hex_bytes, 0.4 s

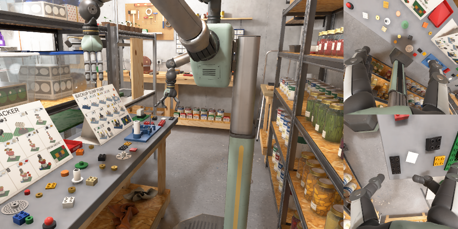R -10 422 1801, -3 100 2, -97 -3 26, 61, tips 0 -47 144, 23 102 130, 0 32 133, -23 102 129. L -302 104 1010, 0 100 1, -30 0 95, 126, tips 0 76 145, 23 -74 147, 0 -74 147, -23 -74 147. Base. Camera 502, 0 25 97, 100 -1 0

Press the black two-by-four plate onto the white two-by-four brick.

7CF73C9AC800800800A748008937708008008008007DC7F8800800800804804802800800800000800800800800800800800800800800800800800800800
